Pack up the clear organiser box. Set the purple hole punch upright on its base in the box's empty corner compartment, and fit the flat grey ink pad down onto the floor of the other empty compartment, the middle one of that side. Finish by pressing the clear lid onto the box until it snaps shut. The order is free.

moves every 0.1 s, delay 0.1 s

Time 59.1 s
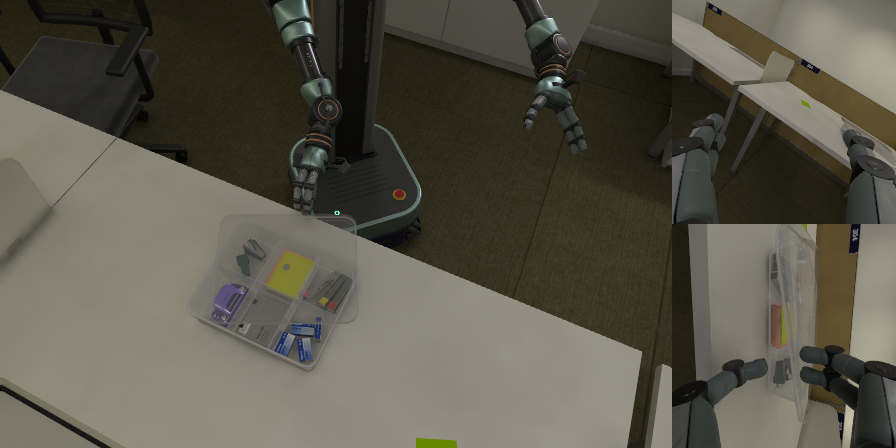C558 R484736403480535409492406466031t500475629i512523631m488523631e472673520 L623714440485514402410457507126t500575645i512426647m488426647e603670563

R499500501
hold
hold
R499499497
R498499493499500500500
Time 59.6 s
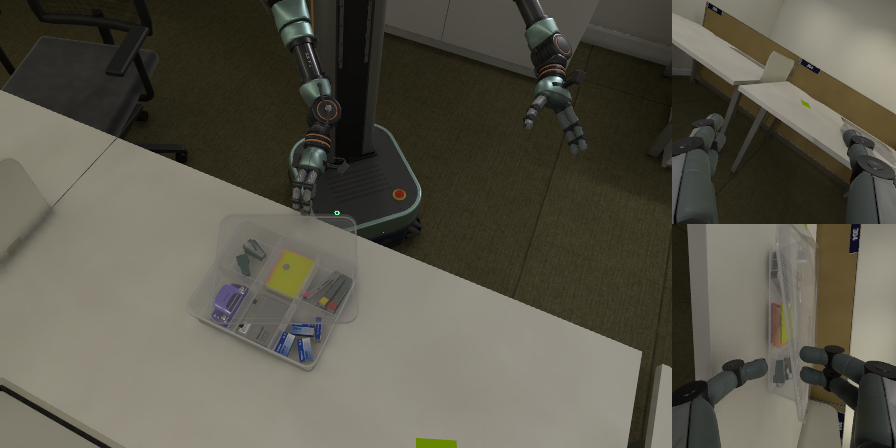C558 R484736403480535409492406466031t500475629i512523631m488523631e472673520 L623714440486514402410457507126t500575645i512426647m488426647e603670563

R497499487497500501500
R497499482496500501500
R497499482497500501500
R497499485498500500500
R497499491498500500500
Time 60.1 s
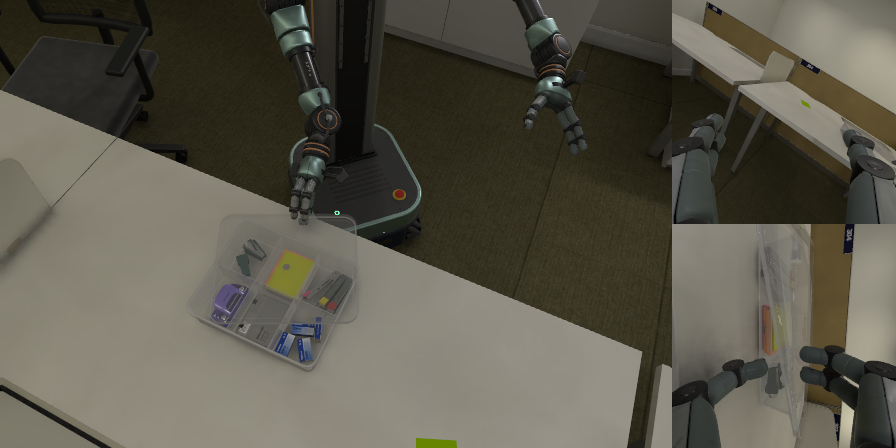C558 R483736396479531407493405470031t500475629i512523631m488523631e471674513 L623714440486514402410457507126t500575645i512426647m488426647e603670563

R498499497499500500500
R499499500
R500499501
hold
hold
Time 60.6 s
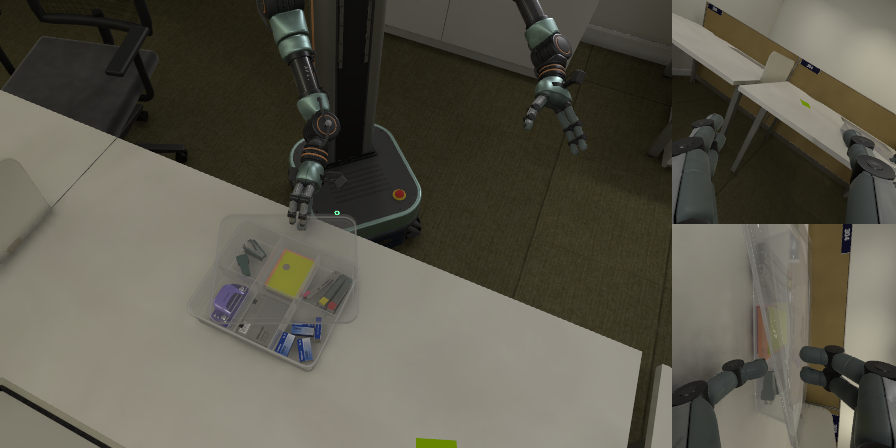C558 R482736394479529407494404471031t500475629i512523631m488523631e471675511 L623714440486514402410457507126t500575645i512426647m488426647e603670563

hold
R500499501
hold
R500499501
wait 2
R499499500499500500500t500507500i500495500m500495500
R499499500497499501500
R499499501495500501500i500495500m500495500
R499500501494500501500i500495500m500495500
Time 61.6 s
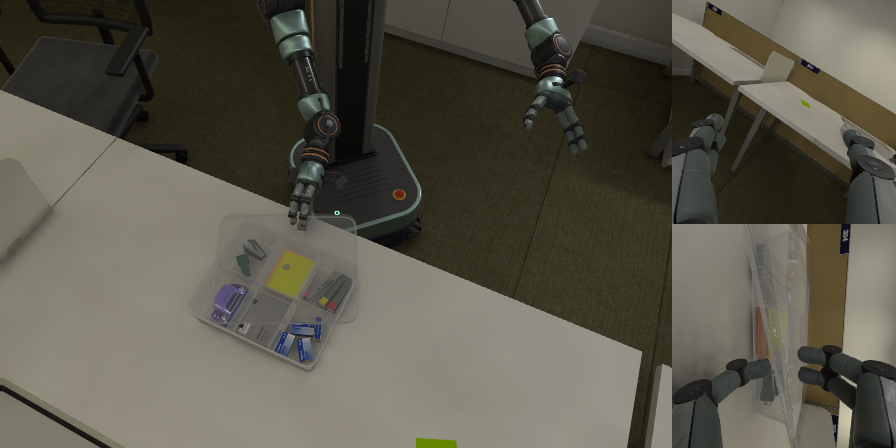C558 R482735394480528406494404473023t500480629i512520631m488520631e471675510 L623714440486514402410457507126t500575645i512426647m488426647e603670563

R499500501493500501500t500501500i500495500m500495500
R499499501493500502500t500502500i500495500m500495500
R499499501493500501500t500503500i500495500m500495500
R500499500493500501500t500503500i500495500m500495500
R500499501495500501500t500504500i500495500m500495500
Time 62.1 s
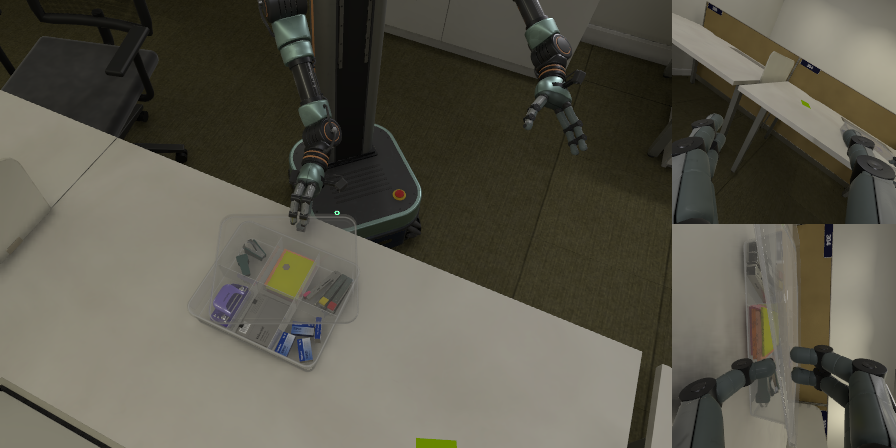C558 R482735394479516404497401484013t500484629i512513631m488513631e473675507 L623714440486514402410457507126t500575645i512426647m488426647e603670563

R500499501497500501500t500504500i500495500m500495500
R499499501498500500500t500504500i500495500m500495500
R499499501t500504500i500498500m500495500
Rt500504500i500500499m500500499
Rt500500499i500499499m500499499
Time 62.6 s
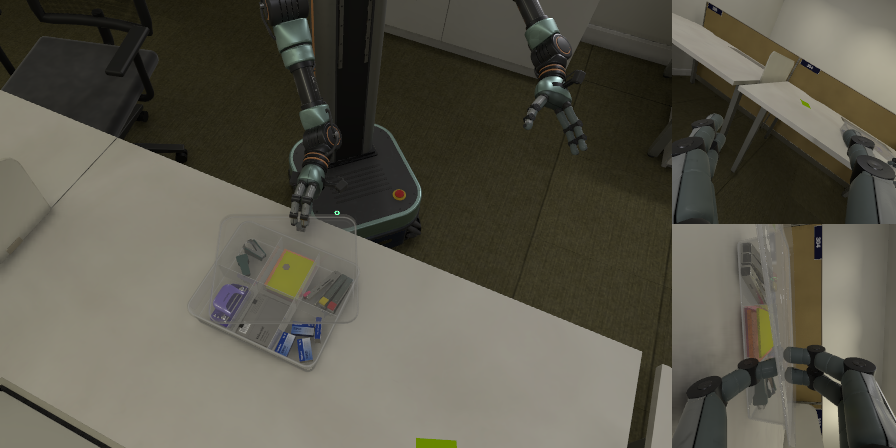C558 R482735394479510403498401490001t500489630i512507631m488507631e473675505 L623714440486514402410457507126t500575645i512426647m488426647e603670563

Rt500506496i500492496m500493496
Rt500512490i500486492m500486492
Rt500517487i500483489m500483489
hold
hold
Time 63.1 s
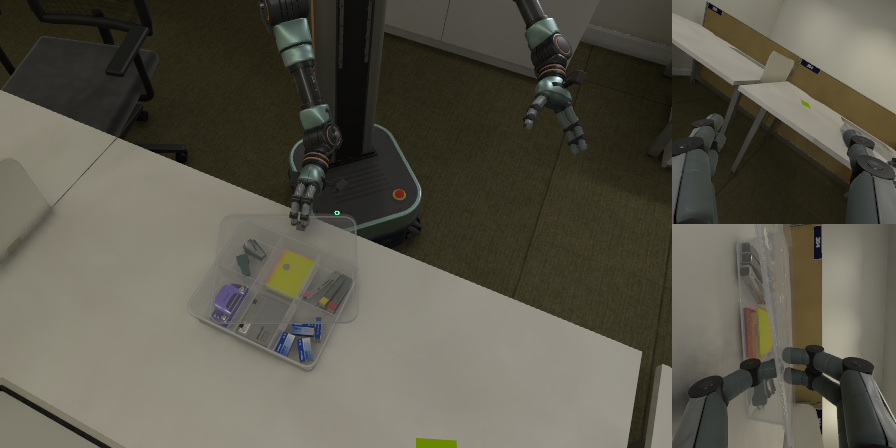C558 R482735394479510403498400490000t500491628i512506630m488506630e474675505 L623714440485514402410457507126t500575645i512426647m488426647e603670563

R499493501
R499484503
R497472515499498498500
R495464530497496497500
R491461544496494501500
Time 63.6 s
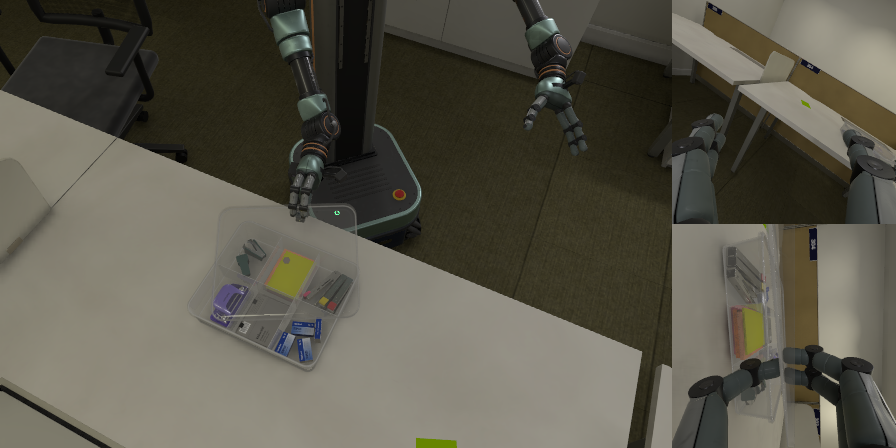C558 R482727397481510402496400491000t500491628i512506630m488506630e471675512 L623714440485514402410457507126t500575645i512426647m488426647e603670563

R489462550496493506500
R488464554498493515500
R487465554499493524500
R487468553500493534500
R487470550501494540500
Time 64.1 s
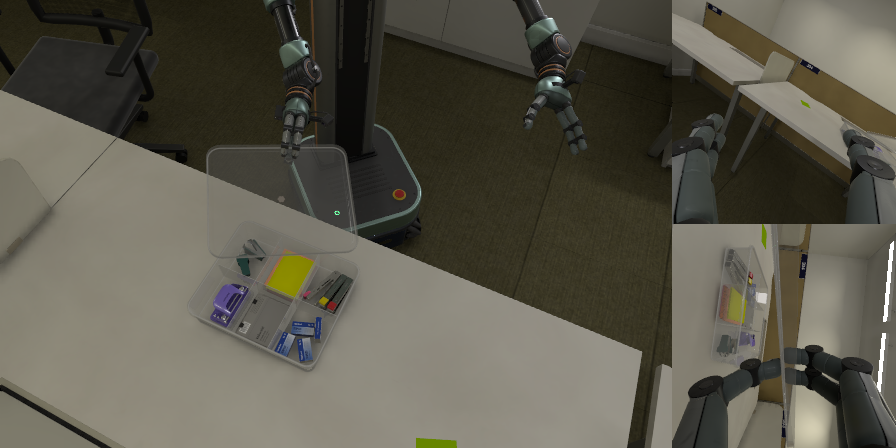C558 R477709424491505401522403493000t500491628i512506630m488506630e461664542 L623714440485514402410457507126t500575645i512426647m488426647e603670563

R488475544501496542500
R488479538502497544500
R490484529502498543500
R490486525502498544500
R491490520503498543500
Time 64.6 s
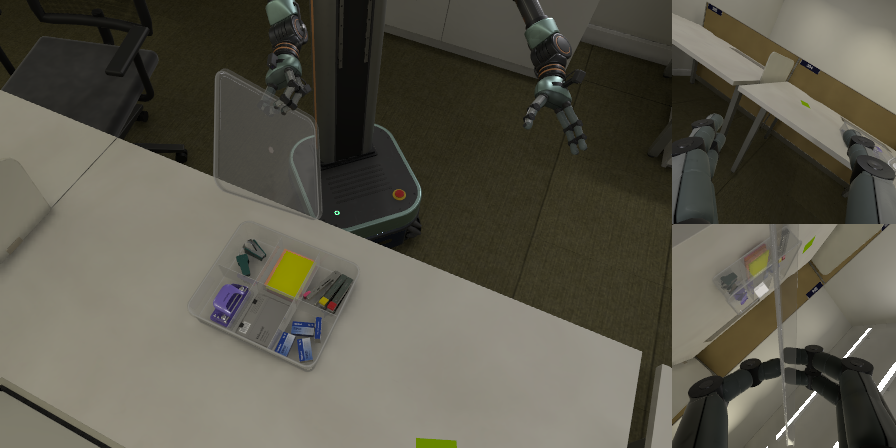C558 R471698444494505400583445492000t500491628i512506630m488506631e455648562 L623714440485514402410457507126t500575645i512426647m488426647e603670563

R492494515504499543500
R493498510506499542500
R495500504506499542500
R497505496506499543500
R499509486504499544500
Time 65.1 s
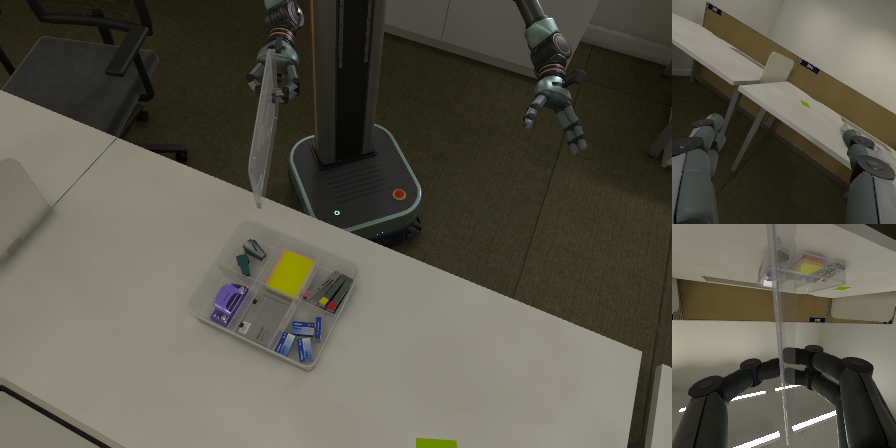C558 R468696450492511401598518494000t500491628i512506630m488506631e454641567 L623714440486514402410457507126t500575645i512426647m488426647e603670563

R503514473503499543500
R506519461501499543500
R510522451499500542500
R512525445498500541500
R512526443499501537500
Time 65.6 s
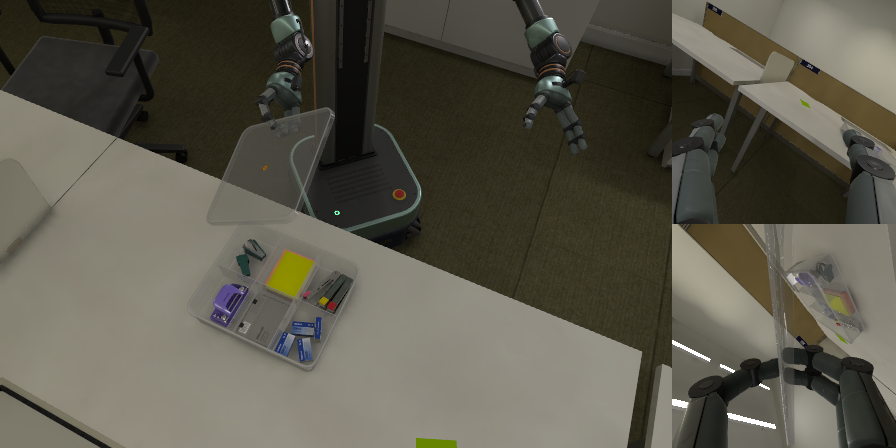C558 R471705432486505401559581495000t500491628i512506630m488506631e457656554 L623714440486514402410457507126t500575645i512426647m488426647e603670563

R512526442499501534500
R513526442501502528500
R513525444502503523500
R512522450503504517500
R510518459503504512500
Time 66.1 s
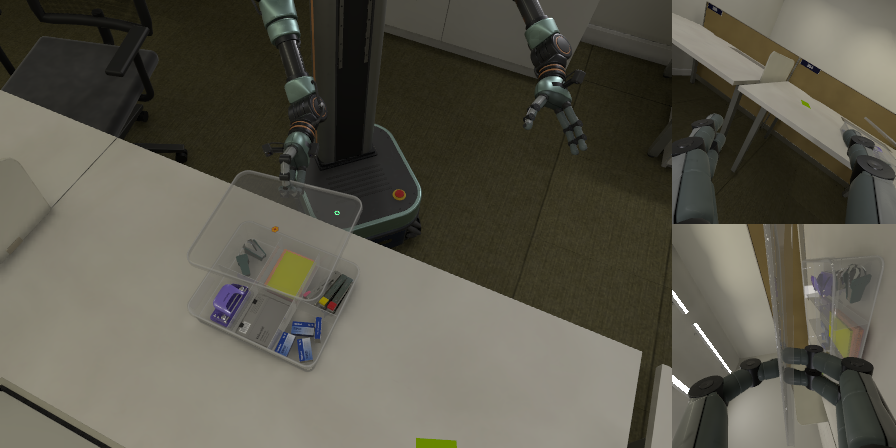C558 R477720400482497402508600496000t500491628i512506630m488506631e467674517 L623714440486514402410457507126t500575645i512426647m488426647e603670563

R508514471503503507500
R505509481503502504500
R503506489
R501503494
R500501498501500500500
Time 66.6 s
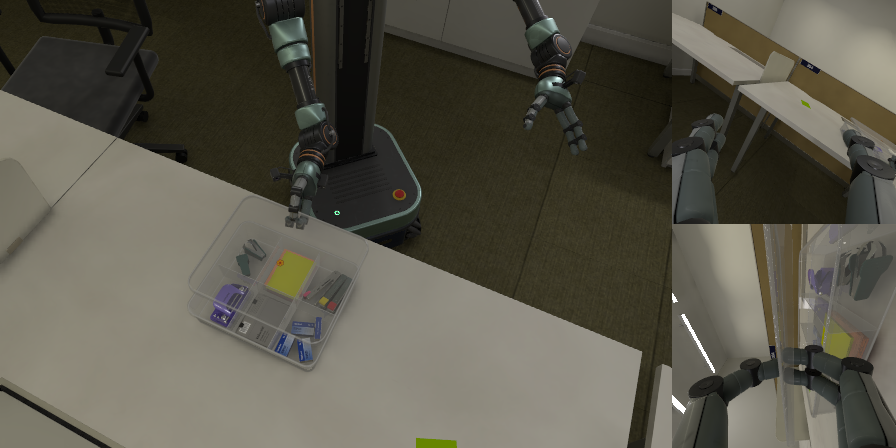C558 R480725390478499402500600499000t500491628i512506630m488506631e471675505 L623714440486514402410457507126t500575645i512426647m488426647e603670563

R500499499m500484488
hold
hold
hold
R499501501
R498504501
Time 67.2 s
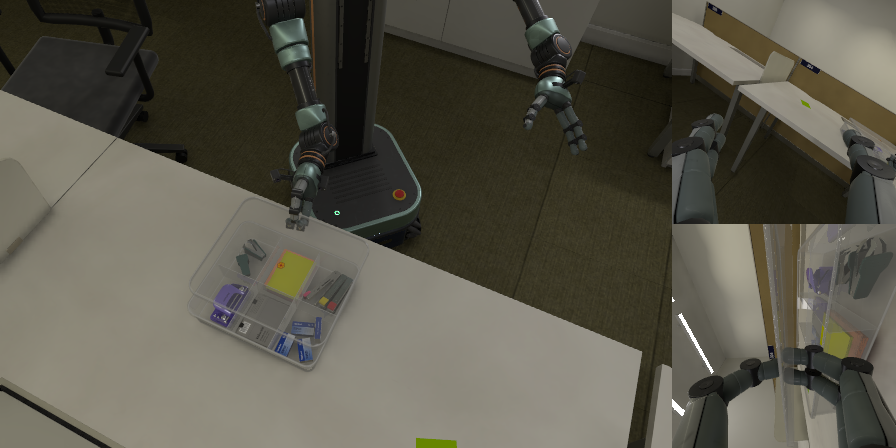C558 R480725389478500402500600500000t500491628i512506630m488506630e472675504 L623714440486514402410457507126t500575645i512426647m488426647e603670563

R498508500499499500500
R498510500
R498511500501499500500
R499510500504500499500
R499509501506500499500
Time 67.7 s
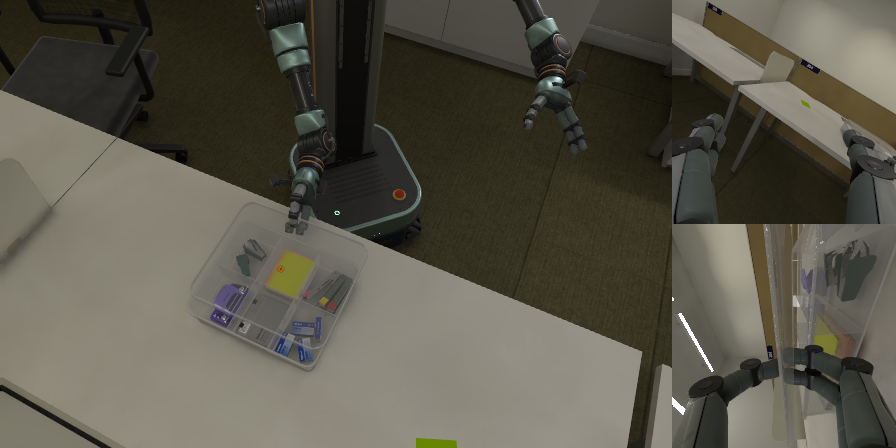C558 R479729389480500402500600501000t500491628i512506630m488506630e472675501 L623714440486514402410457507126t500575645i512426647m488426647e603670563

R499508501507500498500
R499507501507500499500
R500505501506500499500
R500504501504500499500
R500504501503500499500
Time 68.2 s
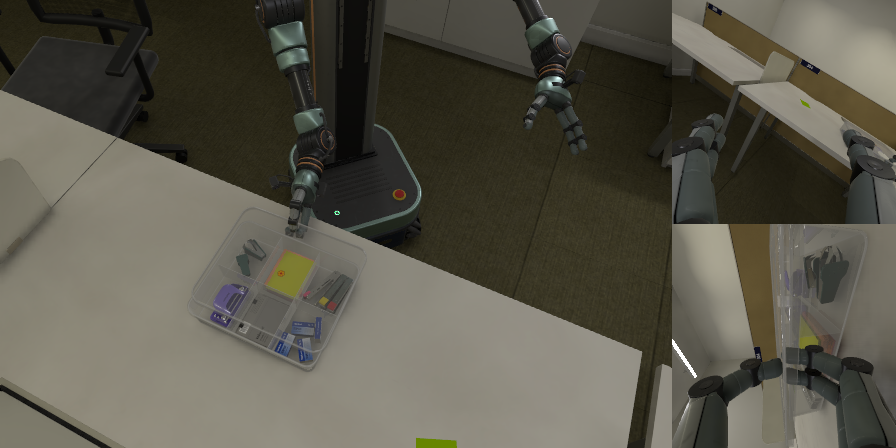C558 R479734389480511403502599511000t500491628i512506630m488506630e471675502 L623714440485514402410457507126t500575645i512426647m488426647e603670563

R500503500503500500500
hold
hold
hold
R498501501505500499500t500509495i500491495m500491495
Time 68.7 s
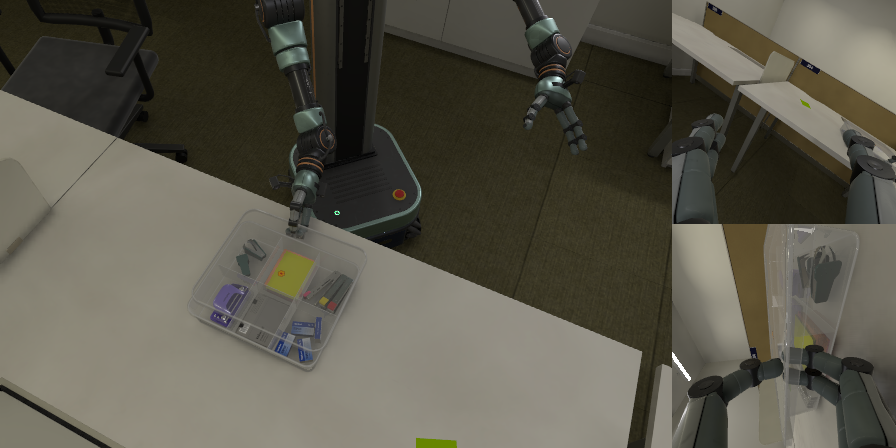C558 R479735389480514403503599514000t500491628i512506631m488506631e471675503 L623714440486514402410457507126t500575645i512426647m488426647e603670563

R499502501509500498500t500500499i500499500m500499500
R499502501512500498500t500499500i500501500m500501500
R499501500513500498500t500498499i500503499m500503499
R499500500511500498500t500497500i500504499m500504499
R499500500509500498500t500493500i500510499m500510499
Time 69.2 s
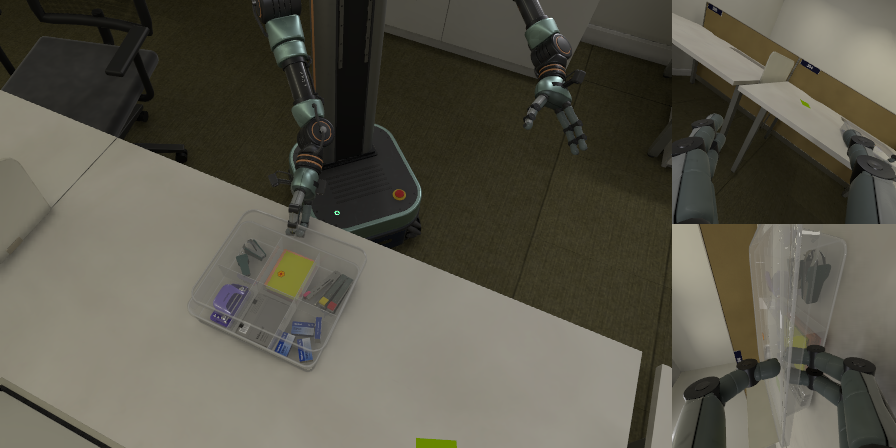C558 R479736389480531407506595530003t500488628i512508631m488508631e469675506 L623714440485514402410457507126t500575645i512426647m488426647e603670563

Rt500486501i500514500m500514500
R500499500t500489501
R500499501500500500500t500495500i500507500
hold
R500498504t500502500
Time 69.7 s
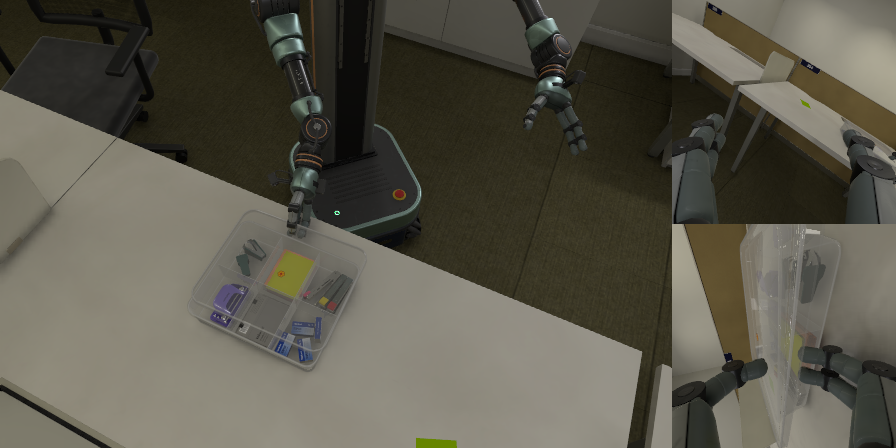C558 R479736389481537409508593536029t500476629i512522631m488521631e468675507 L623714440486514402410457507126t500575645i512426647m488426647e603670563

R500499509
R502499514501500500500
R503499517
R503499516501500499500
R502500512
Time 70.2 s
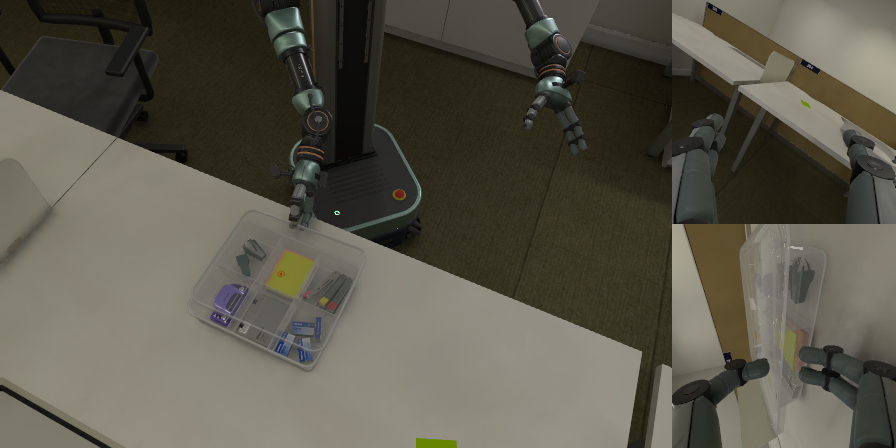C558 R481736395481538409508593537028t500477629i512522631m488522631e469674513 L623714440485514402410457507126t500575645i512426647m488426647e603670563

R501499506
hold
hold
hold
R499492501t500505500i500495500m500495500
R500484501500501498500
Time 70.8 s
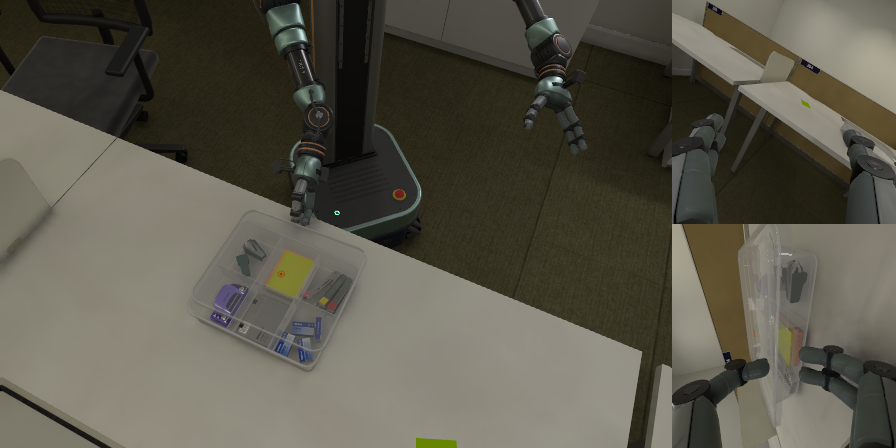C558 R481736397481538410508592537028t500477629i512522631m488522631e469674515 L623714440486514402410457507126t500575645i512426647m488426647e603670563

R504478504501508484500i500495500m500495500
R508477505502516469500t500503500i500495500m500495500
R507478498504522461500i500495500m500495500
R503482489507523462500t500502500i500495500m500495500
R498484477510522464500t500503500i500495500m500495500
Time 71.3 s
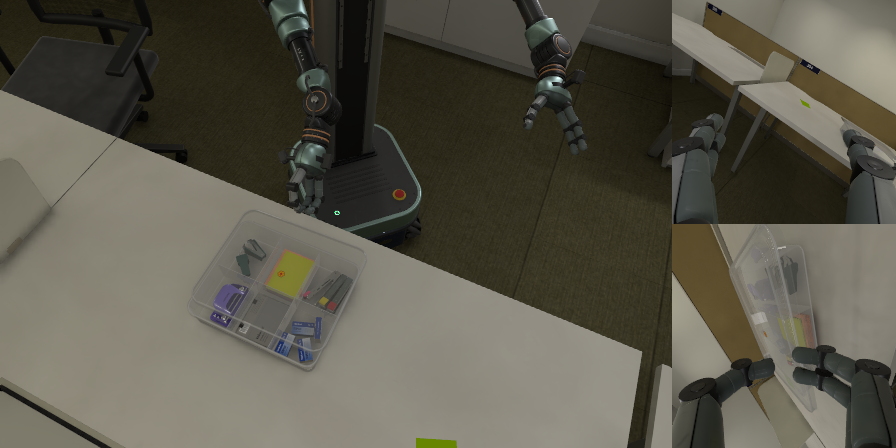C558 R483727398479548415546582534015t500483629i512515631m488515631e470674518 L623714440485514402410457507126t500575645i512426647m488426647e603670563

R494487467514521466500t500504500i500495500m500495500
R490490457518519470500t500504500i500495500m500495500
R486492450522518473500t500504500i500495500m500495500
R485493451522516476500t500504500i500495500m500495500
R486493458520514480500t500504500i500496500
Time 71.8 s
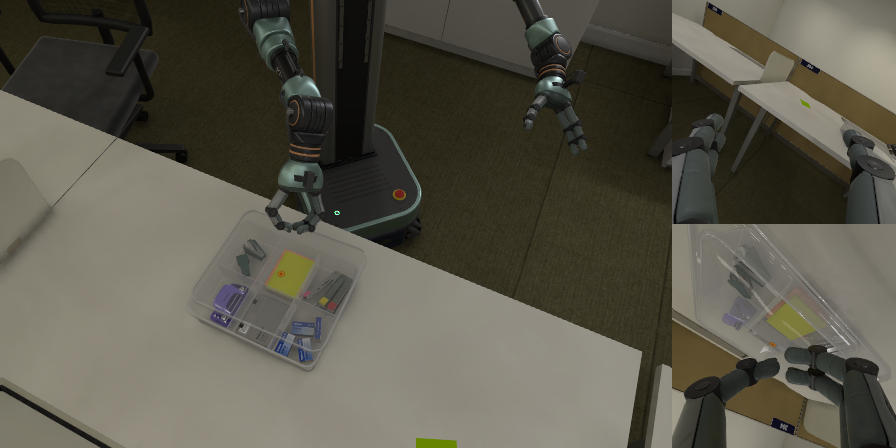C558 R480721380486577438591534522004t500488630i512508631m488508631e462674491 L623714440486514402410457507126t500575645i512426647m488426647e603670563

R489494470516510485500t500504500
R492495480511508489500t500505500
R494496487507506492500t500502499i500498499m500497499
R496498493504503496500t500507495i500493496m500493496
R499499497502501498500t500513489i500488492m500488492
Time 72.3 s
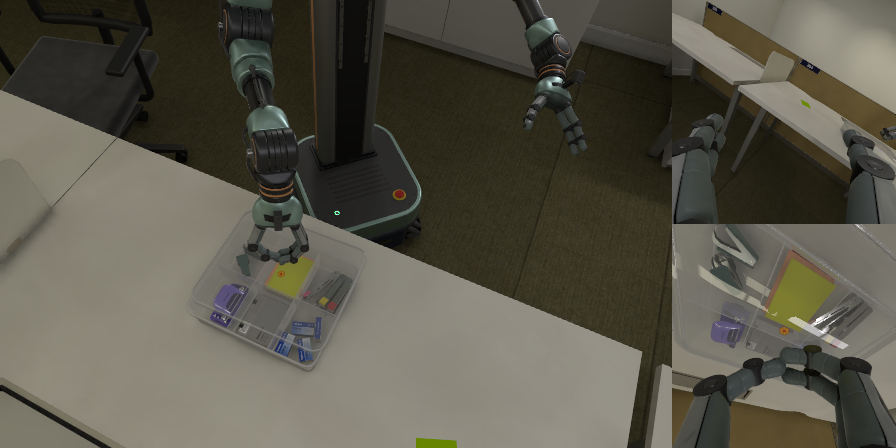C558 R475719365499592461599505509000t500493630i512504631m488504631e457664465 L623714440486514402410457507126t500575645i512426647m488426647e603670563

Rt500514489i500488492m500488492
Rt500508495i500494496m500494496
Rt500502499i500499499m500499499
Rt500499501i500501501m500501501
Rt500497502i500503502m500503502
Rt500497501i500502501m500502501
hold
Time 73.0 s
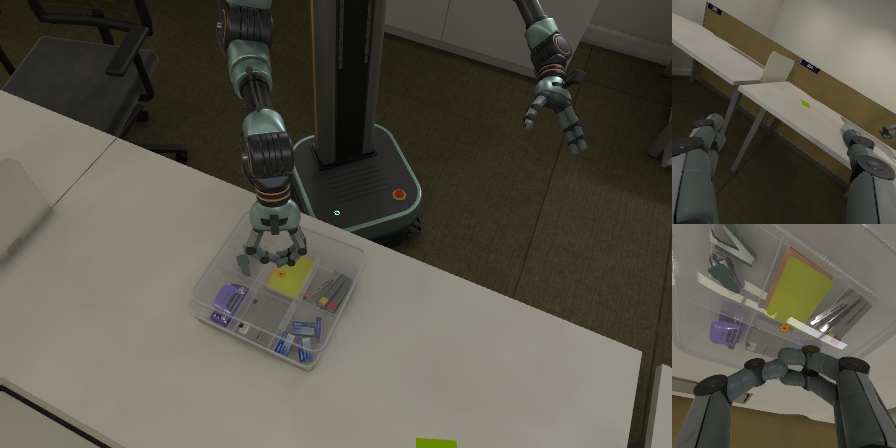C558 R475719364500593463600503508000t500494628i512503630m488503630e458663464 L623714440486514402410457507126t500575645i512426647m488426647e603670563

R499500501t500499500
R499505498
R499512495t500503499i500498499m500498499
R499520494t500510494i500492495m500492495
R499526494t500513491i500489493m500489493
R499525496t500508495i500493496m500493496
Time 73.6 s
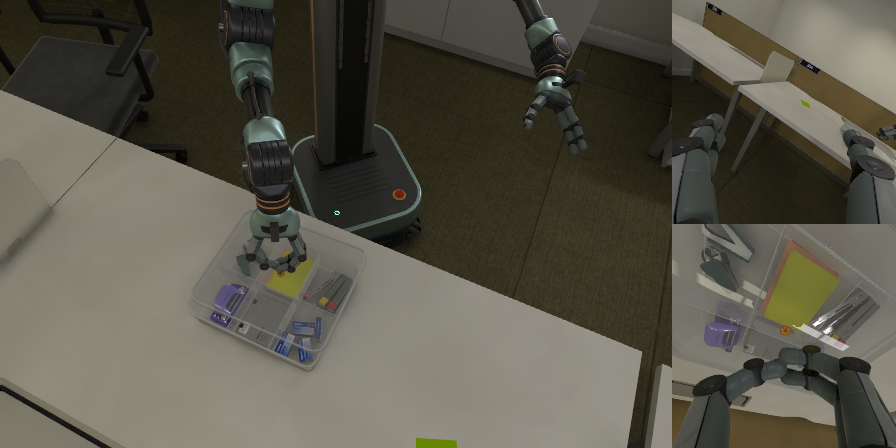C558 R474724362500593463600503508000t500495628i512503629m488503629e459662462 L623714440486514402410457507126t500575645i512426647m488426647e603670563

R499518498t500501499i500498499m500498499
R499509501t500497502i500502501m500502501
R500503501t500496502i500503502m500503501
Ri500503502m500502501
hold
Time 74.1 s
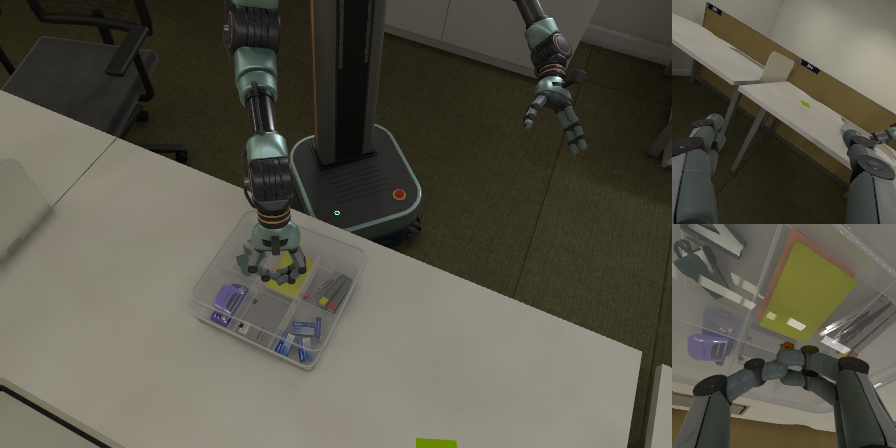C558 R474732361500593462600503508000t500494628i512501628m488503630e462661459 L623714440486514402410457507126t500575645i512426647m488426647e603670563

hold
R499501502
Rm500499500
R499500500
R498500498
R496500494
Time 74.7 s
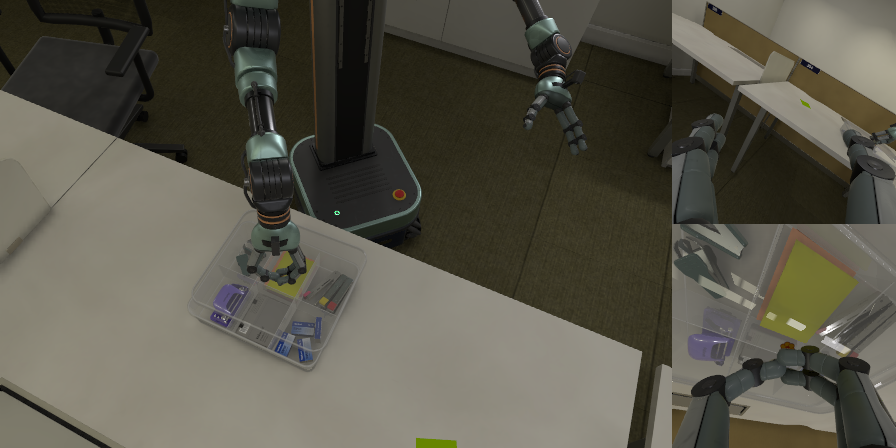C558 R474732360500593463600503508000t500493628i512502628m488503630e462661459 L623714440486514402410457507126t500575645i512426647m488426647e603670563

R495500491i500501501
R494499489
R494499488t500501500
R494499488i500500501
R495499490
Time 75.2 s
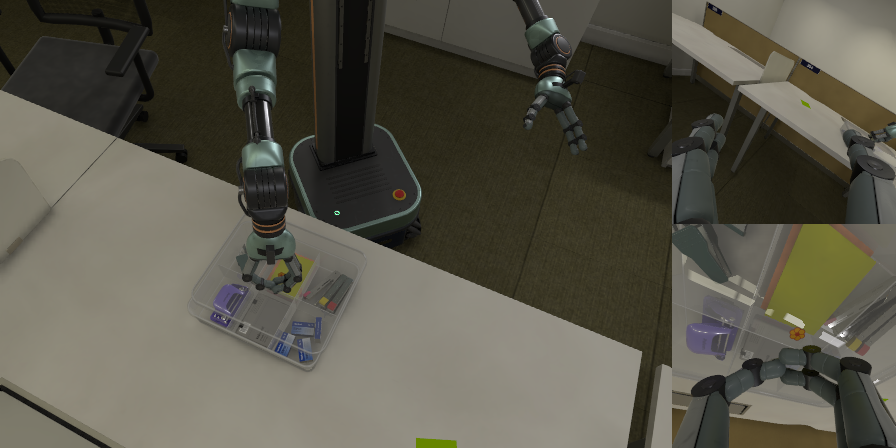C558 R472732355500593463600503508000t500493628i512504629m488503630e463657454 L623714440486514402410457507126t500575645i512426647m488426647e603670563

R495499492
R496500495i500499501
R498500498
Rt500501500
hold
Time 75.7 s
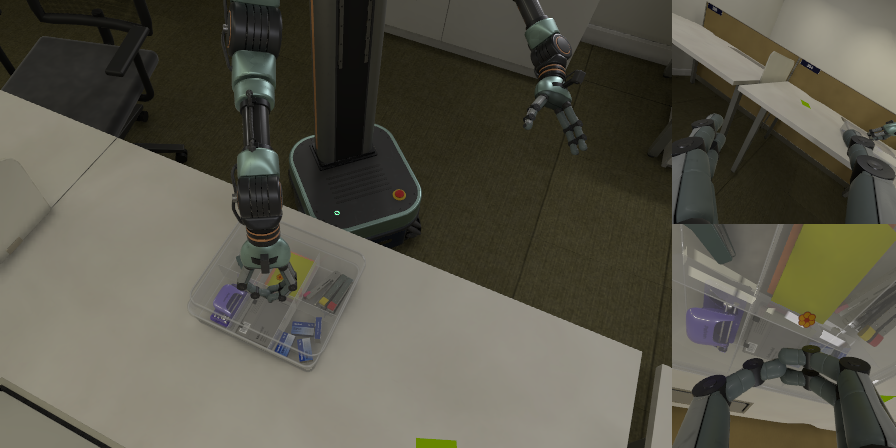C558 R470732352500593463600503508000t500493629i512503630m488503630e464653449 L623714440486514402410457507126t500575645i512426647m488426647e603670563

hold
R499501499
R499501498
R499501498
R499501498
hold
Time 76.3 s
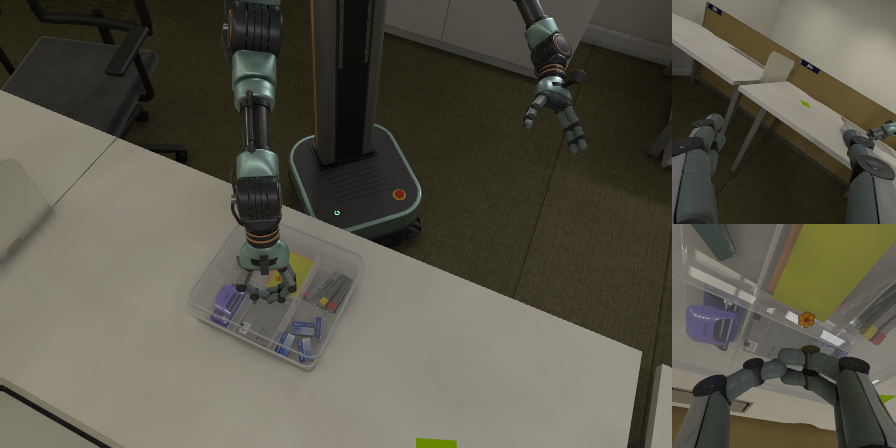C558 R469732351500593463600503508000t500494629i512502629m488503630e464651447 L623714440485514402410457507126t500575645i512426647m488426647e603670563

hold
Rt500501500
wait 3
R501501500
R502501500
R503501500
hold
